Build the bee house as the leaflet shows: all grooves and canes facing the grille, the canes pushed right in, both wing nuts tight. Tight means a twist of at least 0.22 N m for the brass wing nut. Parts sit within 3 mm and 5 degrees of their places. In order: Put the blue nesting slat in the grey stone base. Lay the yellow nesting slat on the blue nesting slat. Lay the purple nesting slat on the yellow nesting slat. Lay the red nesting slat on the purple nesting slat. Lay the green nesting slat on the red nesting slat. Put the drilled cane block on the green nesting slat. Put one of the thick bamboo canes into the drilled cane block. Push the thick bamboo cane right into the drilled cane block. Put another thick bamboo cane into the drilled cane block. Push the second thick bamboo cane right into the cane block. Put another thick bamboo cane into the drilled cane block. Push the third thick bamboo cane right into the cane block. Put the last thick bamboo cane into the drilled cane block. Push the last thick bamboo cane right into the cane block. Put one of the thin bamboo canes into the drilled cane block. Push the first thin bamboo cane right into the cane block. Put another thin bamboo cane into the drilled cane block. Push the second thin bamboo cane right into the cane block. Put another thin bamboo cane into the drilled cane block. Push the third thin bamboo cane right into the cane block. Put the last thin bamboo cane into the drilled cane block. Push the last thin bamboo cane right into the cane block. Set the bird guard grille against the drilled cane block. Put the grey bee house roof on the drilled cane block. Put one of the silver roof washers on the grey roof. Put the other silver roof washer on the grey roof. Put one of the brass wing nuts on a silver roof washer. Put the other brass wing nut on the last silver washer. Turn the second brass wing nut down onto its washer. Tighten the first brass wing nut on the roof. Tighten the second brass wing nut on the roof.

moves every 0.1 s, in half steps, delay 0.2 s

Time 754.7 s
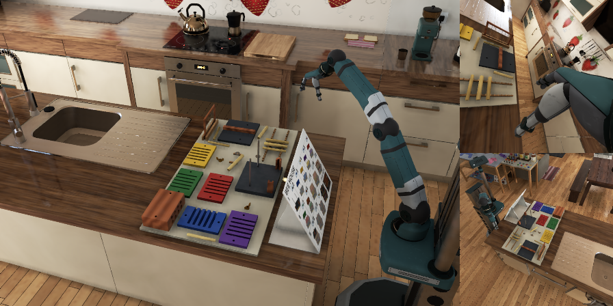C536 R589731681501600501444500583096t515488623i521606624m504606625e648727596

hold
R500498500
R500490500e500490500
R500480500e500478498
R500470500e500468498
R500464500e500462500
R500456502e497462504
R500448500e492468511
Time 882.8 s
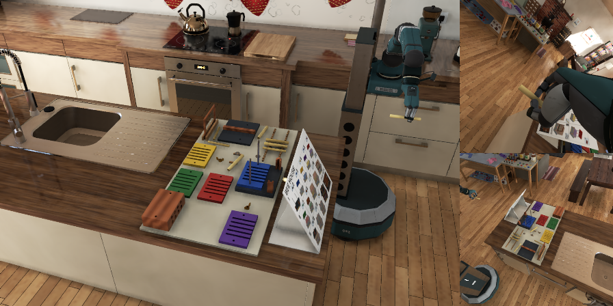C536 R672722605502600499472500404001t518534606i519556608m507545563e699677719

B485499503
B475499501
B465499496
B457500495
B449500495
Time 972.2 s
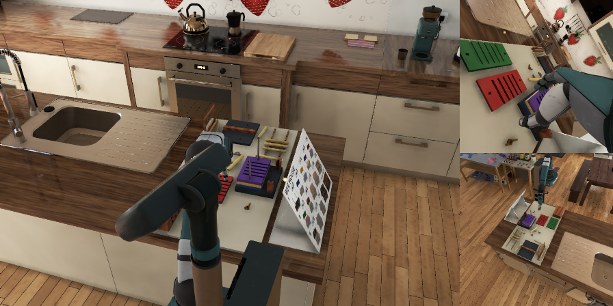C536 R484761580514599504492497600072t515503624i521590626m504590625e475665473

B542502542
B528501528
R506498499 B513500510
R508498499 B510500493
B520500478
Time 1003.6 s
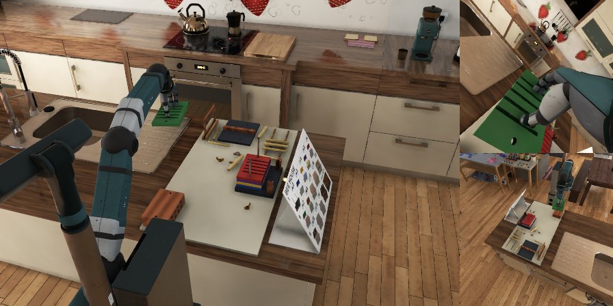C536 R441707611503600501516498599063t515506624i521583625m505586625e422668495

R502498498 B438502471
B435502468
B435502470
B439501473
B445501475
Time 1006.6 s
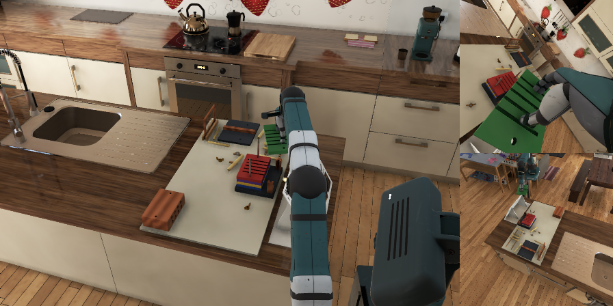C536 R542708564503600502496498600063t515506624i521583625m505586625e547668447

B425496550
B425496551
B426496550
B427497549
B429497548
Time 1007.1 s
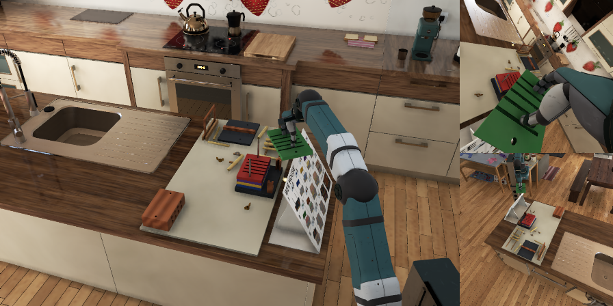C536 R548707558502600502476498597063t515506624i521583625m505586625e576668443

B431497548
B434497547
B437497543
B440497541
B444497538
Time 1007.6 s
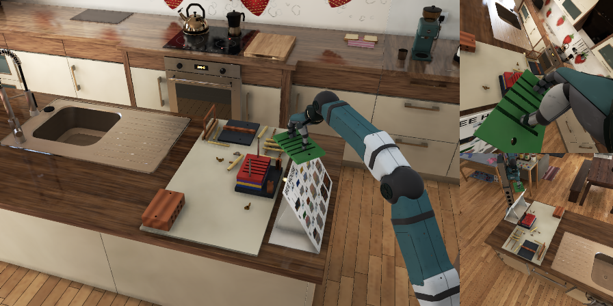C536 R556707553502600503459498591063t515506624i521583625m505586625e603668445

B448498535
B451498532
B456498530
B461498526
R498498500 B466499522
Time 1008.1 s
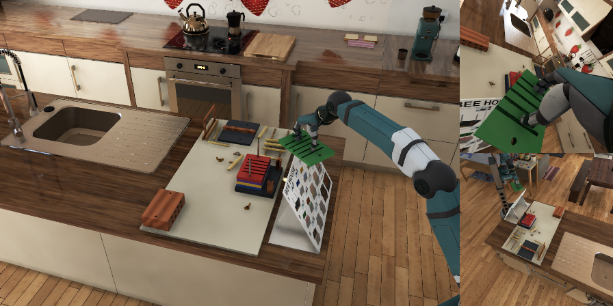C536 R562708550501600503446498584063t515506624i521583625m505586625e625668451

B471499518
R502500502 B477499515
B482499512
B487499508
B493499505
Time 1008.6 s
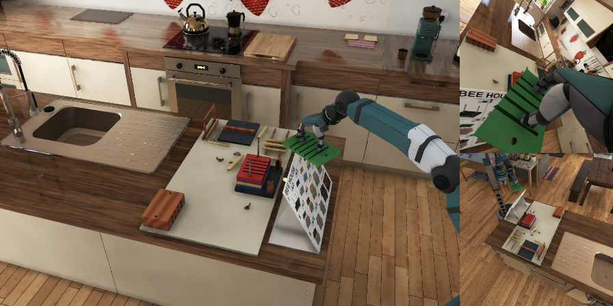C536 R566707549501600503439498579063t515506624i521583625m505586625e637668455

B497499503
B497499505
B492499507
B487499510
B482499510
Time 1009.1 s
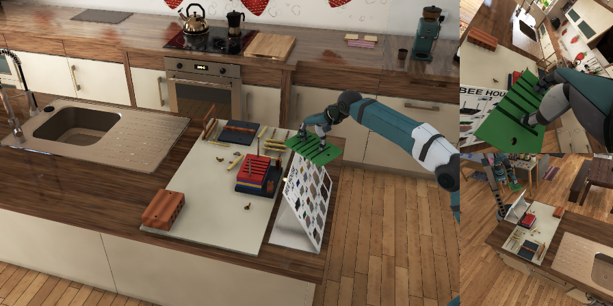C536 R567708549501600503438498578063t515506624i521583625m505586625e639668457

B478499511
B473499513
B469499515
R502498500 B465499517
B461499520
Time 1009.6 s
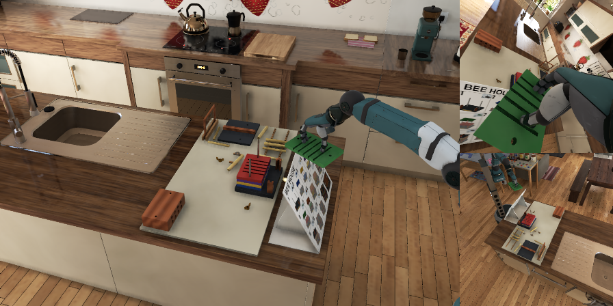C536 R568708548501600503434498575063t515506624i521583625m505586625e646668460

B456499523
B453499525
R502498500 B449499528
B446499530
R498500498 B443499533
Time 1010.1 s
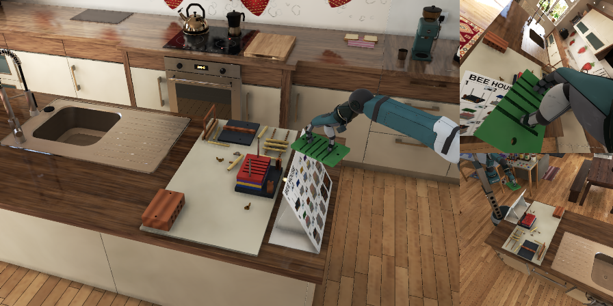C536 R574707548501600503426498568063t515506624i521583625m505586625e660668468

B440499536
B437499539
B434498542
B433498544
B430498545
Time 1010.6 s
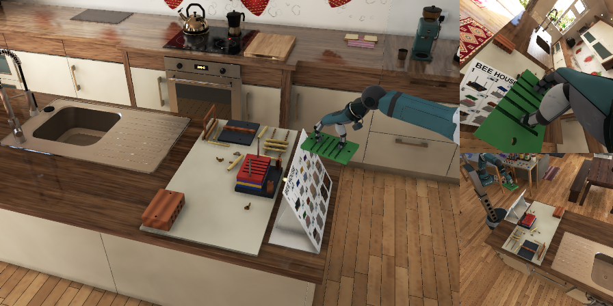C536 R583707550500600503418498557063t515506624i521583625m505586625e679668483

B429498546
B427497549
B426497549
B425497549
B425497549
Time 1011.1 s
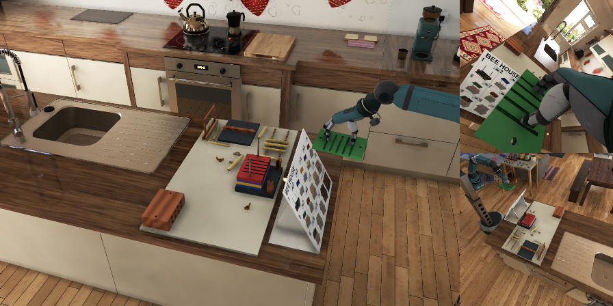C536 R593707553499600503409498542063t515506624i521583625m505586625e699668503

B424496550
B424496549
B425497548
B425497547
B426496549
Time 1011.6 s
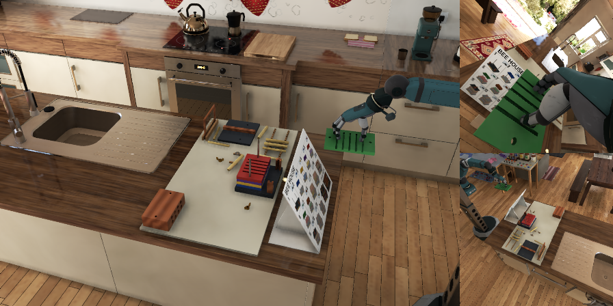C536 R602707558499600503403498525063t515506624i521583625m505586625e716668528

B427496548
B428497544
B431497542
B433497544
B434497543
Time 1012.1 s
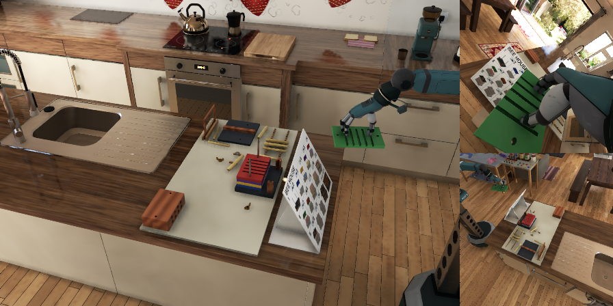C536 R609707563498600503400498509063t515506624i521583625m505586625e727668556

B437497540
B440497538
B443498536
B446498533
B449498531
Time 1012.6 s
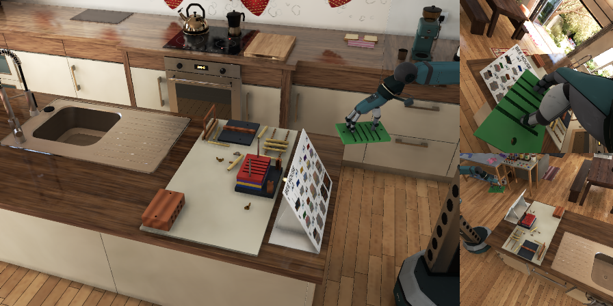C536 R616707571498600502400498491063t514506624i521583625m505586625e733668581

B453498529
B457499525
B462499522
B466499521
B469499519
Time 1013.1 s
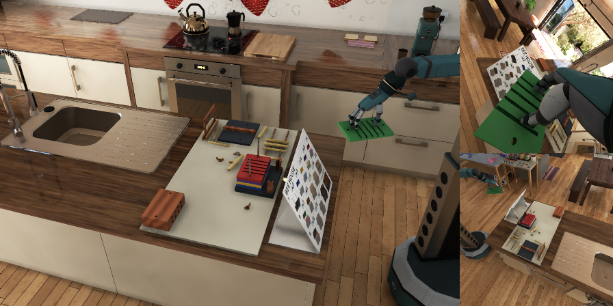C536 R620707577498600502402498479063t515506624i521583625m505586625e735668601

R500498502 B473499515
B478499511
B483500508
B488500506
B492500505
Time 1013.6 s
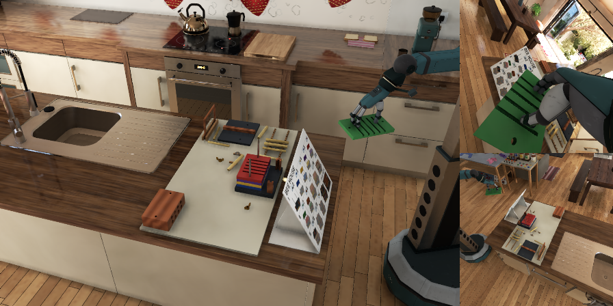C536 R622707581498600502404498472063t514506624i521583625m505586625e735668613

hold
B497500504
B494500506
B490500509
B485500510
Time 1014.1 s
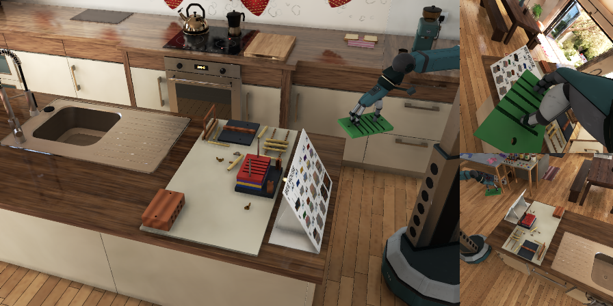C536 R622707583498600502404498471063t514506624i521583625m505586625e735668616

B480499512
B475499514
B471499516
B467499517
B462499521
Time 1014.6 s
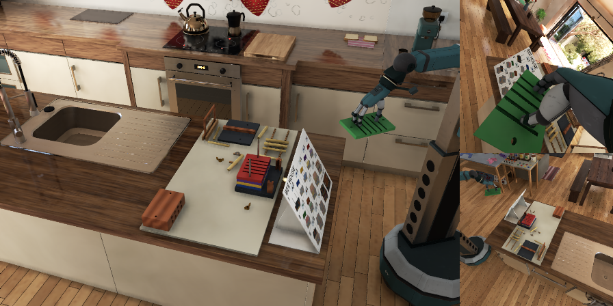C536 R624707583497600502406498466063t515506624i521583625m505586625e734668623

R502500498 B458499524
B455499527
B451499529
B447499532
B444498535
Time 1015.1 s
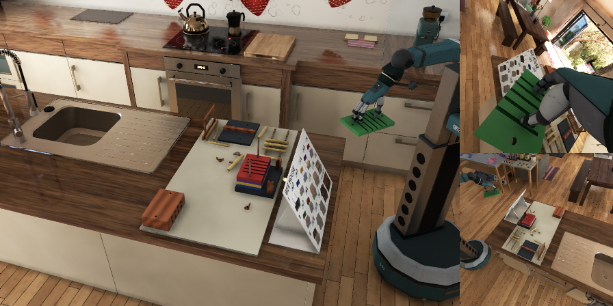C536 R625707589497600502409498458063t514506624i521583625m505586625e732668638

B441498538
B438498539
B435498540
R500498500 B433498543
B431497545
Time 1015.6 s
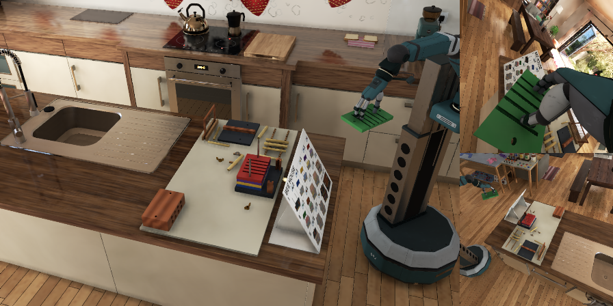C536 R627707597497600501416498446063t515506624i521583625m505586625e726668660

B429497546
B427497546
B426497547
B426497549
B425496549
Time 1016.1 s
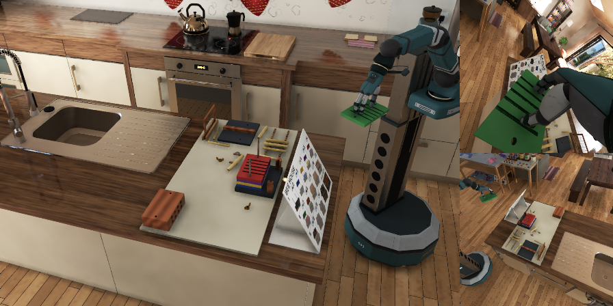C536 R628707606497600501425498434063t514506624i521583625m505586625e715668686

B424496549
B424497547
B424497547
B425496549
B426496549
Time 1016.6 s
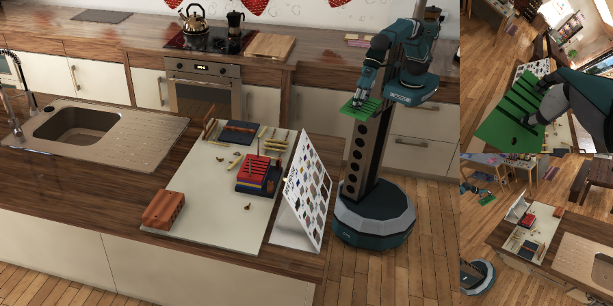C536 R626707618497600500440498420063t514506624i521583625m505586625e697668712

B426496546
B428497545
B430497543
B432497543
R502500498 B434497542
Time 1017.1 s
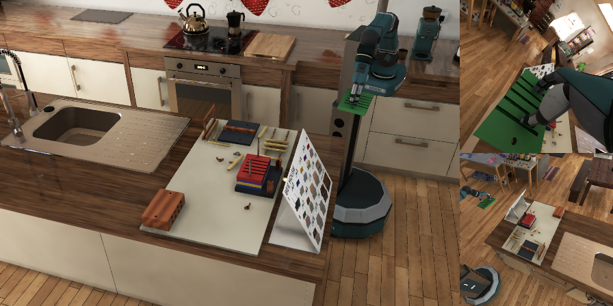C536 R624707628497600499456498410063t514506624i521583625m505586625e677668733

B436497540
B438497537
B442498535
B445498532
B448498531
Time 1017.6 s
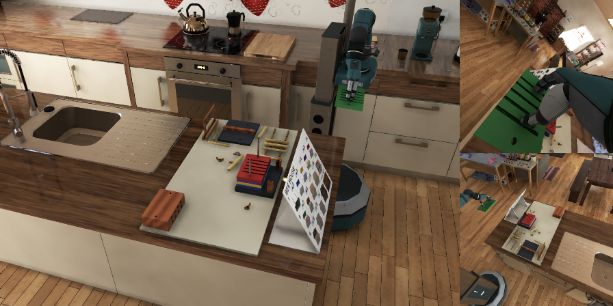C536 R620707636497600499471498404063t514506624i521583625m505586625e655668748

B452498529
B456499526
B460499523
R500500500 B464499521
B468499518
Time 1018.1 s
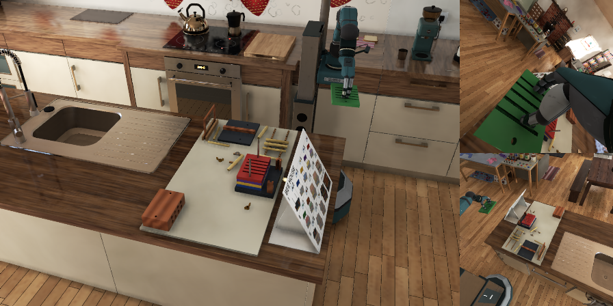C536 R616707642497600499483498401063t515506624i521583625m505586625e637668758

R498498500 B473500514
B477500512
B481500511
B486500509
B491500506
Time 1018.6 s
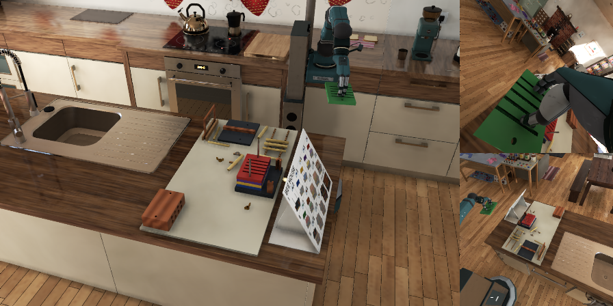C536 R612707645497600499490498401063t514506624i521583625m505586625e625668762

B495500504
B494500497
B483500482
B468501463
R488498502 B455502445
